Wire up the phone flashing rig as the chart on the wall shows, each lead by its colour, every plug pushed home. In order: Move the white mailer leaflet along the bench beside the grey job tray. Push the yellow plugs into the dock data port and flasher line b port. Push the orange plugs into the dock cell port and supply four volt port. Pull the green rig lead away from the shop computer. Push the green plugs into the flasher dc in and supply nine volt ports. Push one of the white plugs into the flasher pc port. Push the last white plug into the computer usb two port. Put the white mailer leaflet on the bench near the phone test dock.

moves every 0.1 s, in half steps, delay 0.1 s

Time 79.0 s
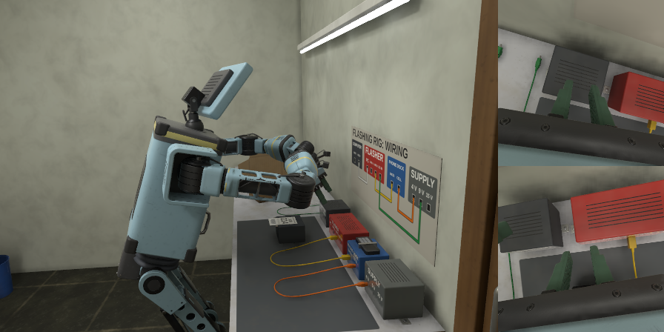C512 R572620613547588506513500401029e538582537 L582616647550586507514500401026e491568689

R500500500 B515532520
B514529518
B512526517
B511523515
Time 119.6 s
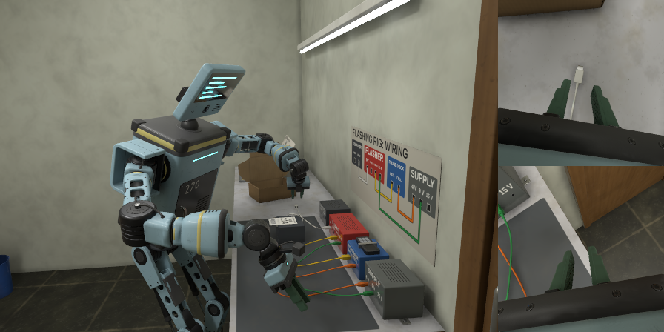C512 R530633448552584483470500405023e425580467 L552643691500585553600500501033e510574723

L496554525
L498540524500500500500
L498528518
L498518511
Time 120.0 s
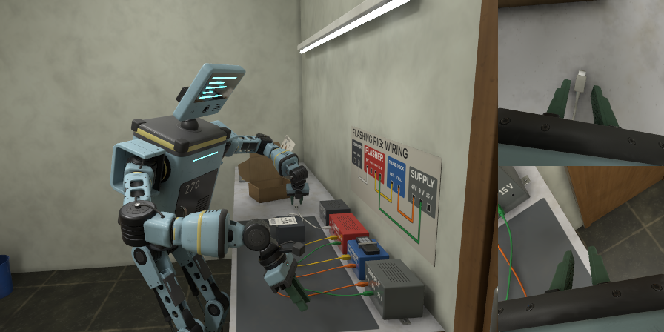C512 R530633448552584483470500405023e425580467 L551652696499585552600500502033e509575724

L500512506
L501508504
L501504502
hold
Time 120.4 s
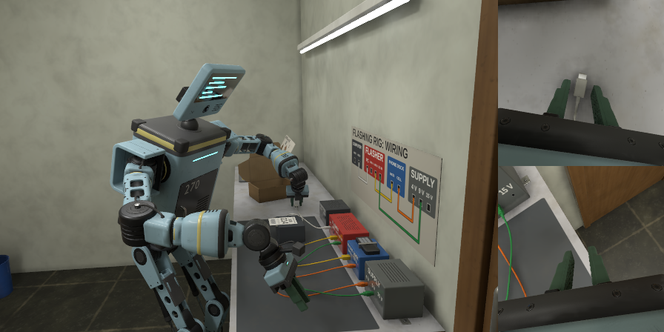C512 R530633448552584483470500405023e425580467 L551654697499585552600500502033e509576724

hold
L500502500
L500504500
L500506500
L500506500
